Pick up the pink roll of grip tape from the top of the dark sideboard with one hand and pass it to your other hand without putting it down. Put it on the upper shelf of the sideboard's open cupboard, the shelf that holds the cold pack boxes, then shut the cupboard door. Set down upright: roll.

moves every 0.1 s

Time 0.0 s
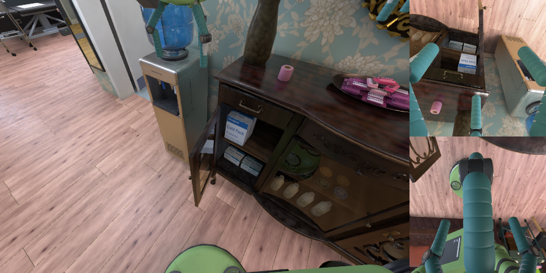C549 R587518332500600500600500506102e592495271 L491534337500600500400500494102e450495283

hold
R501503500502500500500 L500500500500499499500
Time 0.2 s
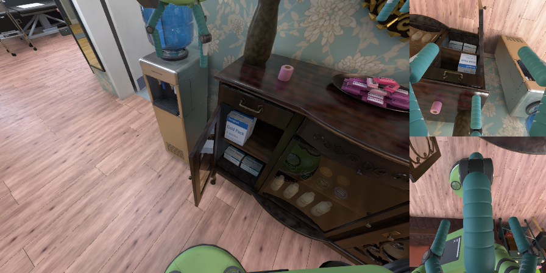C549 R587518332500600500600500506102e592495271 L491534337500600500400500494102e450495283

R503507500504500500494 L500500500499498496500
R506516501509499500500 L500501500498496492500
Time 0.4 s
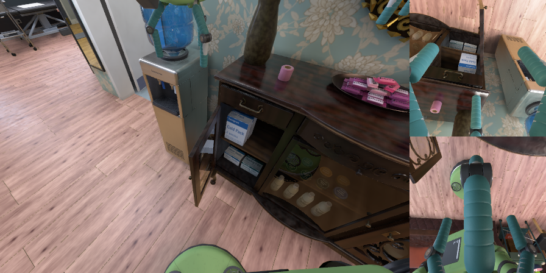C549 R587519332500600502600500506096e593495270 L491534337502600500400502493102e449495283

R510525501515499501494 L500501500497494487496
R512533502520498501500 L500502500496492483500
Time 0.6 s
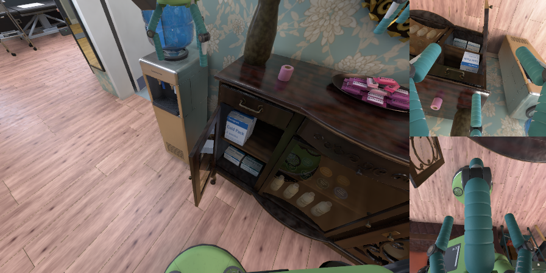C549 R589521332500600507600499507090e597496266 L491535337506600499401506491098e447495283

R514539502524498501495 L501502500495491479500
R515541502526497501500 L501502500494490478500
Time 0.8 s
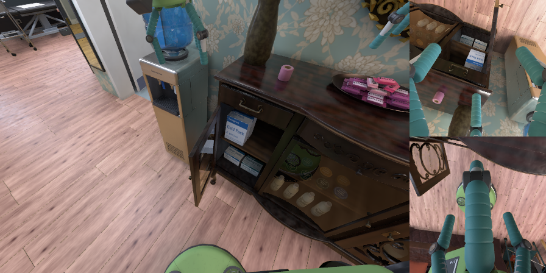C549 R591528332500597522600499507085e605500260 L491535337519598496403518484098e442495284

R514543503527497502494 L500502500494490477497
R514543503527497502500 L500502501494489477500
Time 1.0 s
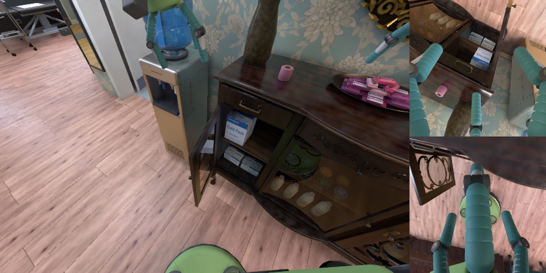C549 R594535333499593536600498509079e613508253 L491535337531595495407529479095e436496284

R514543503526497502495 L500502501494489477500e461509498
R513541503525497501500 L500501501494489478500
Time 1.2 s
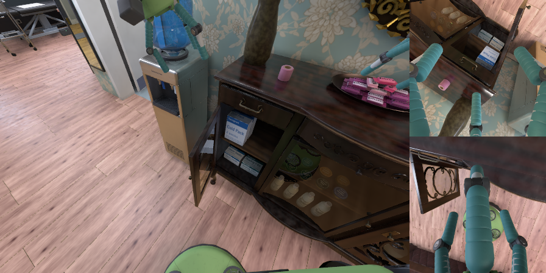C549 R597541333497587549600498510074e621520249 L491536337543590494412539472095e430498284

R511539504525496501500 L500501501495490479500
R510538504524496501495e510630515 L500501501495491479497
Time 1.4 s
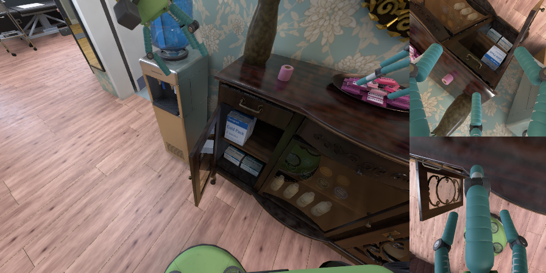C549 R599547333496580560599497512072e626537248 L491536338553585494419548466093e424499284

R510539505525497501500e492635518 L500501502495491479500
R513540504525498501494 L500501502494490478500
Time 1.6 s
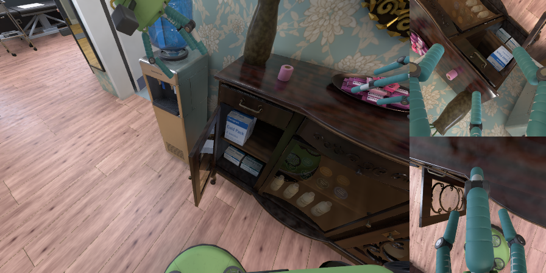C549 R599551334494574567599496514069e626558251 L491536338560580494424554463092e418501283

R515541503525499501500 L499501502495489477500
R515538506523500500495 L499501501494489477497
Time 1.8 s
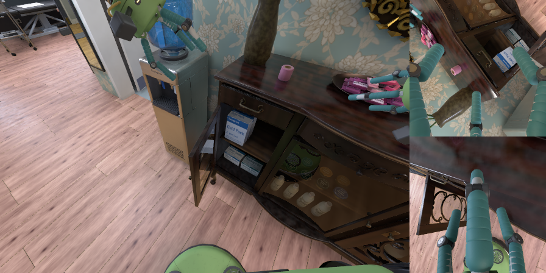C549 R602559335492561579599495514061e622577252 L491536338571570496436563456090e413504283

R510532515518500499500 L499500501495489477500
R502523529511501496495 L498500501494490477500e467522493
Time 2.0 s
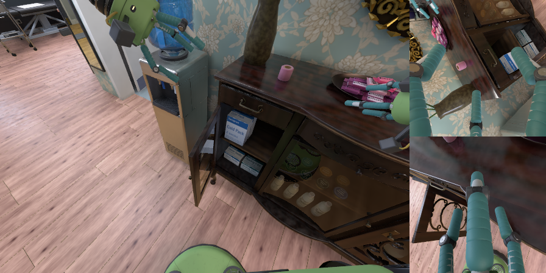C549 R603563337492553585599493513055e616590251 L491536338579561499447568450089e407508282

R492512546504501494500 L498500502494490477500
R485504557499502492495 L498501503494490478497
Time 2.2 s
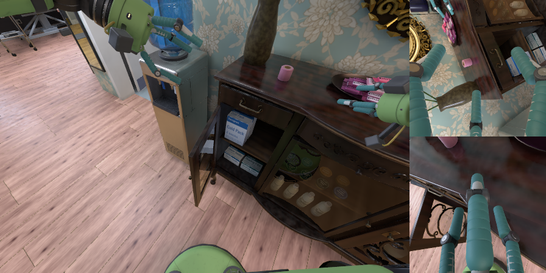C549 R602566344494551586599490513050e614592251 L491536338586551501458572446087e403511281

R482498561496502492500e517453536 L498501503495490479500
R483497560495502492495e512451542 L499501502495491480500
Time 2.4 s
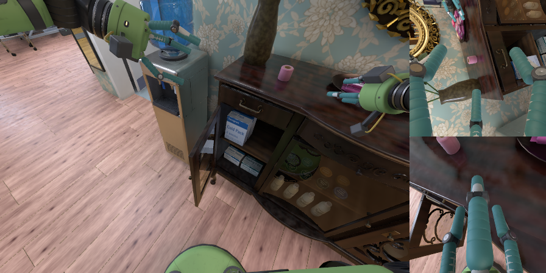C549 R599565354497553585598485512045e617585256 L490536339591541505469575442086e398515280

R485496557495503492500e499463550 L499500501496491481500
R486496556495503492500e485477558 L499500501496492482500
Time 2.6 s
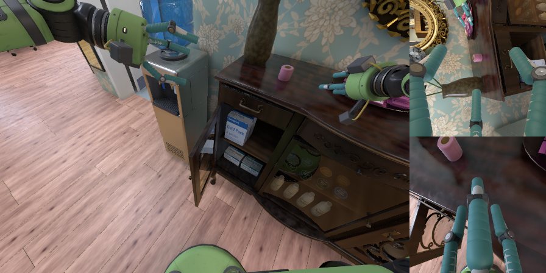C549 R597565362501555583598482512043e618579263 L490537339594532508479576439086e395519279

R485495558494503492495e472487565 L498500502495491481497
R482494563494502491500 L498500502495491480500
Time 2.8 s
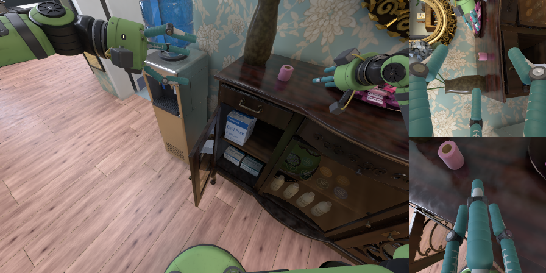C549 R594564371504558582597478511038e615577273 L490536339597523512490576436083e392523278

R480493567493502491495 L497500503494490478500
R478492570493502490500 L497501503494490478500
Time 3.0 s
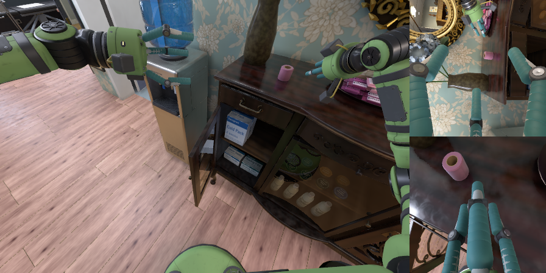C549 R592564381507560579596474511033e608575283 L490536340598512516502575434083e389528277

R477492569493502490496 L496501502494490478497
R478492567494502490500 L496500502495490478500
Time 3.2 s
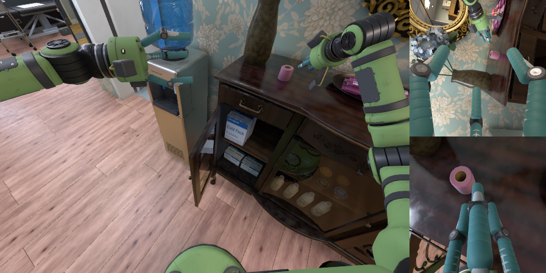C549 R588562392511563577595470511029e601571293 L490537340598501521514572432080e386535277

R481493560494502491500 L496500502495491480500
R485494548496502492500 L497500502496492484500
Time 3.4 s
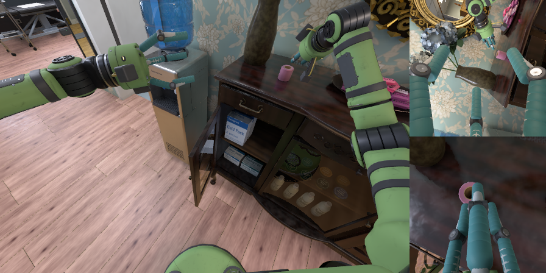C549 R585561402515565575593466512029e592566301 L489536340596491526525568431080e385542276

R490496534497502494500 L498501501497495489500
R495497519 L499500500499497494500
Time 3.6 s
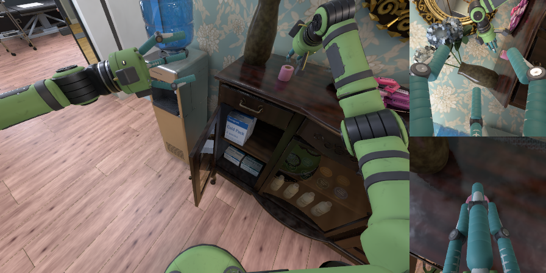C549 R583561407517565574592463511029e586561306 L489537340595486529531565430080e384547276

R499499508499501499497
R501499503500501500497
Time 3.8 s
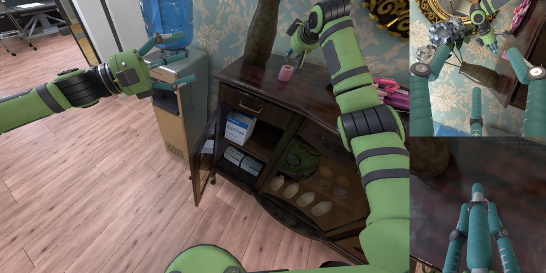C549 R583560408518565573592462511028e584559307 L489537340594485530532565431080e384548276

hold
hold
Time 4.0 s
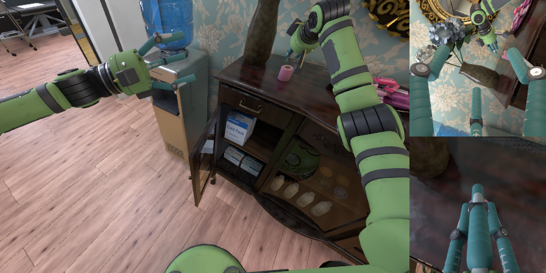C549 R583560408518566573592462511026e583559308 L489536340594485530532565431080e383549276

R500501500
hold
hold
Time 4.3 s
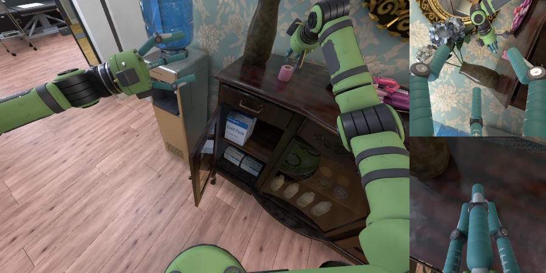C549 R583561408519565573592462510026e583559308 L489537340594485530532565431080e384549276

hold
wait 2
R501504504 L503501502499499500500
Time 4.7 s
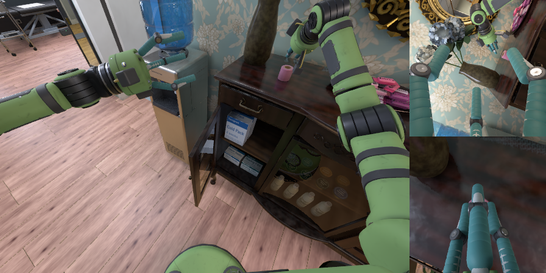C549 R583561408519565573592462510026e583559307 L489537340594485530532565431080e383549276

R502509508 L508502503
R504517516 L515503506498497501500
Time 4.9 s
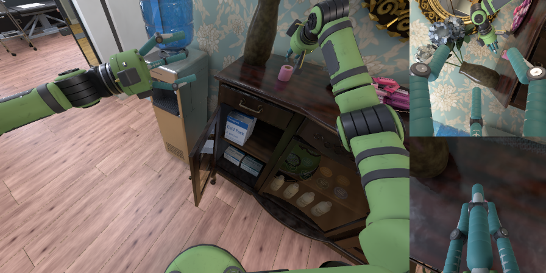C549 R583561409519565573592462510026e583559308 L489537341594485530533564431080e384549277

R506525524 L522504509497497501500
R507529528 L528504512497495502500
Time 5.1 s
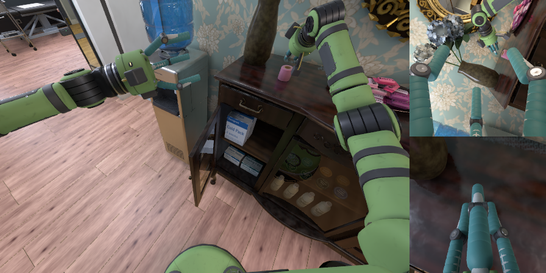C549 R584563411519566573592462510026e581559309 L491537342594486531533564431080e385549278

R508530527 L531505514496495502500
R505524519 L532505514496494502500
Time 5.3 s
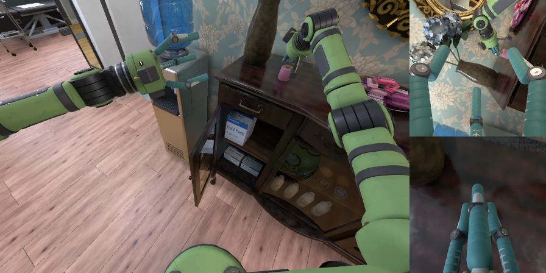C549 R585569416518566573592462511026e578558310 L497538344593488535534563430080e388549282

R502517507 L533505514496494502500
R497509491 L533505514496494502500
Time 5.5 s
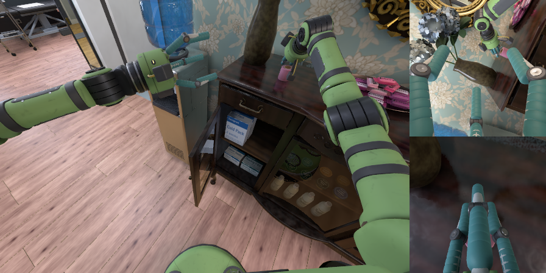C549 R586573419519566573592462511026e576557310 L501539346592489538536562430080e391550285

R492505477500499500500 L533505513496494502500
R488503465 L533505513496494502500
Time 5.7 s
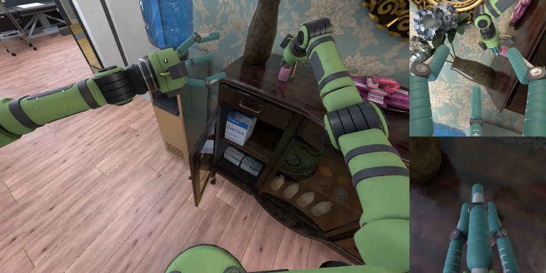C549 R585573416519565573592462511026e579561309 L507540348591491541537561430080e395550289

R484502457498499501500 L533505513496494502500
R482502454 L533505514496494502500
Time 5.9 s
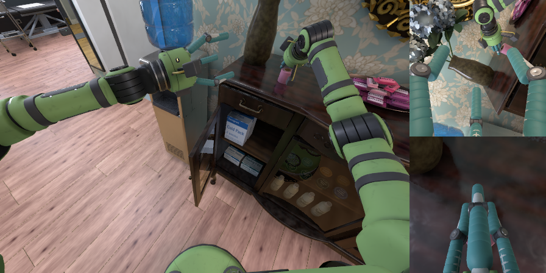C549 R583573411518565574592462511025e583566306 L512540350590493543539559430080e399551292

R481502454 L532505515496494502500
R483502457 L533505514496495501500
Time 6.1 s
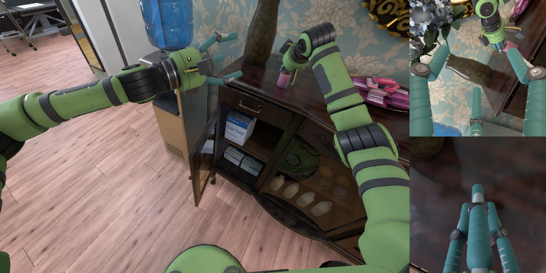C549 R580573404518566573592463512026e587570304 L517541352589495546540558429080e403551296

R485502462 L533505514496495501500
R488502469 L533505514496495502500
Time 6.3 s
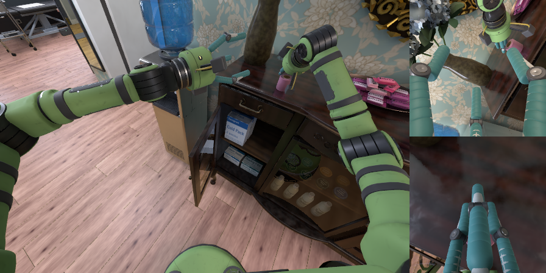C549 R577573397518566573592463512026e590573301 L522542355587496549542557429080e408551298

R491502476 L533505514496494502500
R494500485 L533505514496494502500e534503515
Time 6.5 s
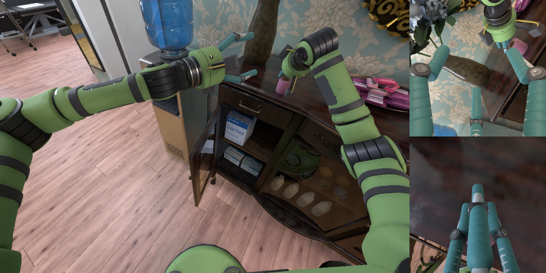C549 R576573393518566573592463512026e591574299 L527543357586498551543556429080e413551301

R497496492 L533506514496494502500e535504514
R498487495 L533506514496494502500e536502513
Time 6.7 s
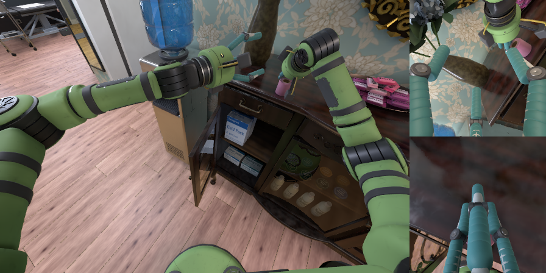C549 R575573392518566573592463512026e592575299 L530543358585500553544555429080e419551303

R499475493499500500506 L533506514496494502500
R500464484500498500500e507482502 L533505514496494502500
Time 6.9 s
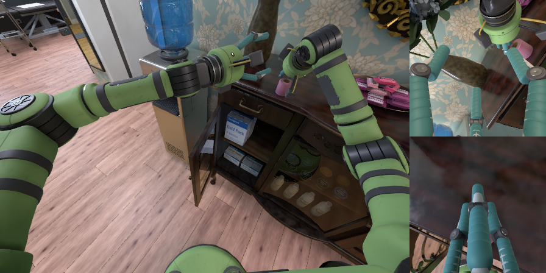C549 R575571391517567572592463512026e592573299 L537544361583502556546554430080e424551305

R504457472501496499519 L532505513496494502500
R514459461502492499500 L532505513496494502500
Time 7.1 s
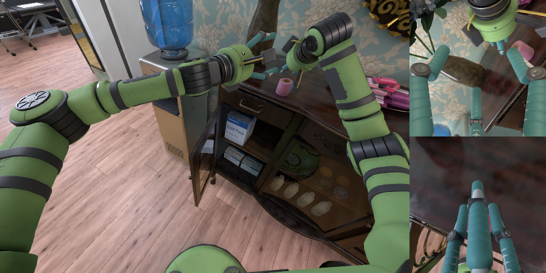C549 R575564388517567573592463513042e594570299 L542545363581504559548553430080e430550306

R524463454503489498518 L533505513496494502500
R534469450503485498500 L534505513497494502500
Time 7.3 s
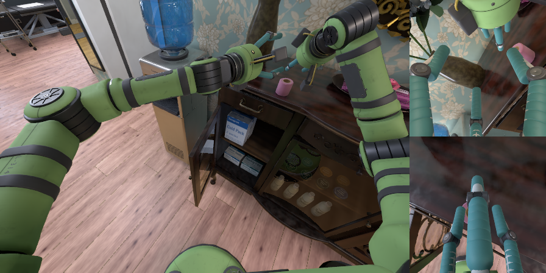C549 R578558381514565574591462517055e599569296 L547546365579507561550552430080e436549308

R540473448504483498519 L533505513497494502500
R542476449504482497500 L532505513497495502500
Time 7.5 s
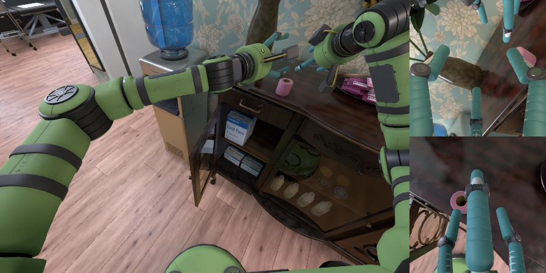C549 R581555375510564576589461522063e605568290 L551546367577508563551551431080e442549308

R540478451504483497509 L529505512496495502500
R532481460503486498500 L524504510497496501500
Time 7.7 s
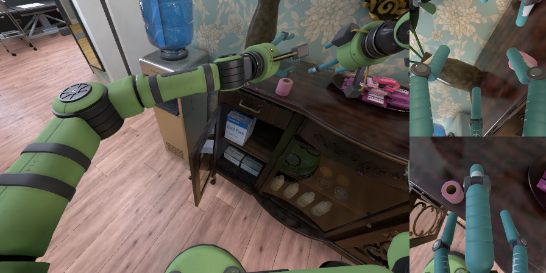C549 R589551366502562578586459531079e612568281 L556547369575510565552551432080e448547308

R523485470502489498500 L517503507498497501500
R513491482 L510502505499498500500
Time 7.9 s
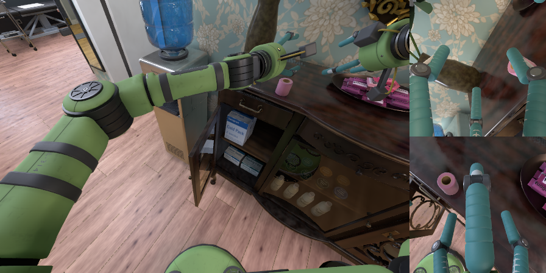C549 R594548360497561579583457536079e617566275 L560548371574512566553550432080e452547308

hold
hold
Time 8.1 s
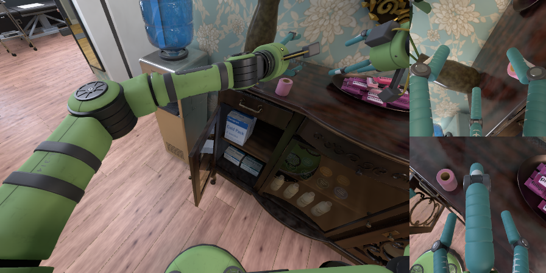C549 R595547358495561579582457538079e618566273 L561548371573512567554550432080e454547308

hold
hold
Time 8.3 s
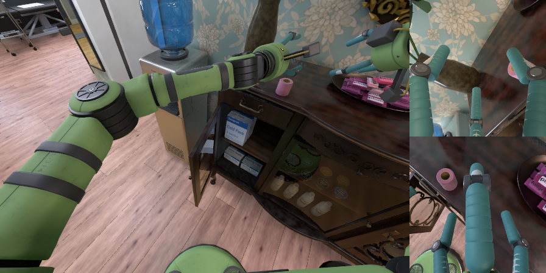C549 R595547358495561579581456538079e618566272 L561548371573512567554550432080e454547308

hold
R501502500 L500502499
R500507500e500508499 L500507500e500509500
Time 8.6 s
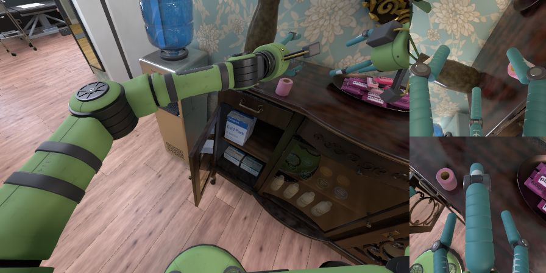C549 R596547358495561579582456538079e618566272 L561548371573512567554550432080e454547308

R500516500e500516499 L500516500e500517500
R500525500e500525498 L500526500e500526500
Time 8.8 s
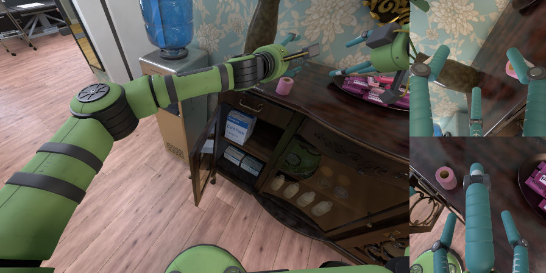C549 R596547358495561579582456538079e619565272 L561549371573512567554550432080e454547308

R500532501e501529496 L500531500e500531500
R500530501e501529497 L501530500e500529500
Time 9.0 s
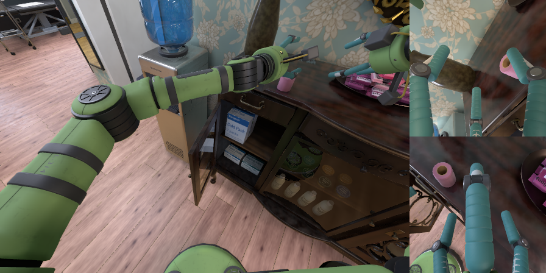C549 R595549358495561579582456538079e618566272 L561550371573512567554550432080e454548308

R500528500e501528498 L500528501e500528500
R500528500e501528499 L500528500e500528500
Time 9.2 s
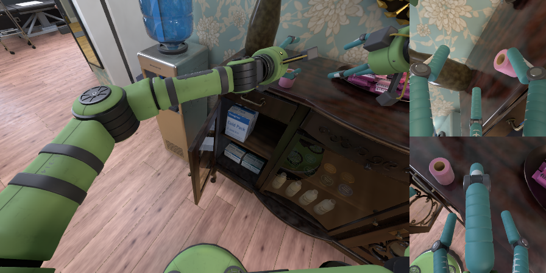C549 R595549358495560579582456538079e618567271 L561550371573512567554550432080e454549308

R500529500e500530499 L500529500e501529499
R500527500500500500500e500528500 L500527500e500527500
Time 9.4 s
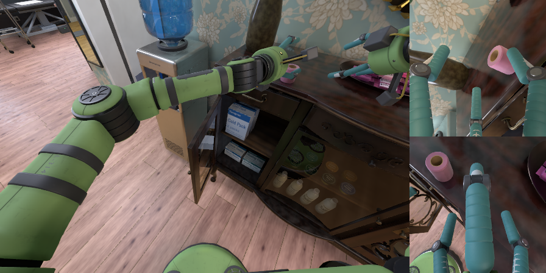C549 R595549358495560579582456538079e619567271 L561550371573512567554550432080e454549308

R501526500e500528500 L500526500e500526500
R500527500e500528500 L500526500e500527500
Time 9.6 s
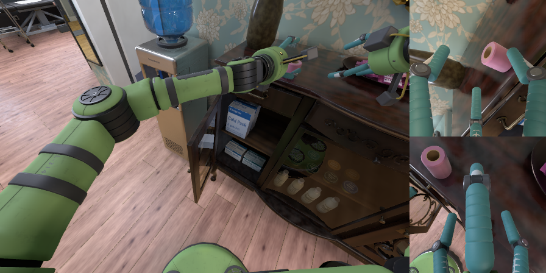C549 R595549358495560580582456538079e619566271 L561550371573512567554550432080e454548308

R500525500e500527501 L500525500e500526500
R500520500e499524504 L500519500e500521500
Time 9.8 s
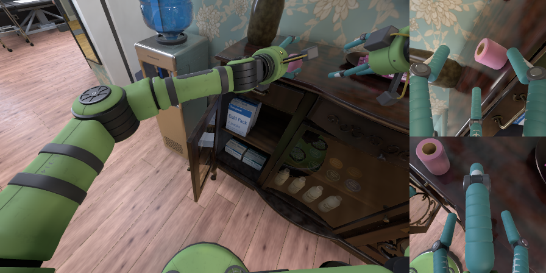C549 R596549358495560580582456538079e619566271 L561550371573512567554550432080e454548308

L500512500e501512500
Le500506500
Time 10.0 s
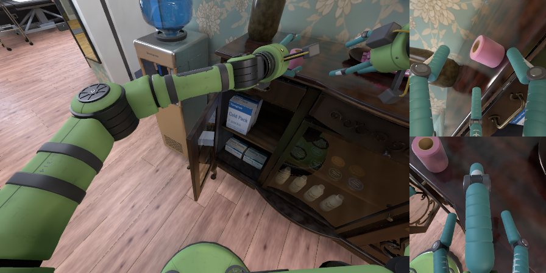C549 R596547358495560579582456538079e618566272 L561548371573512567554550432080e454547307

hold
hold
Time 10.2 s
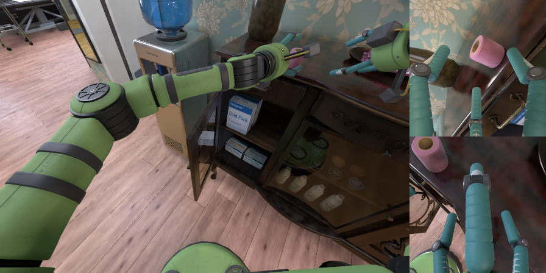C549 R596547358495560580582456538079e618566272 L561548371573512567554550432080e455548308

hold
hold
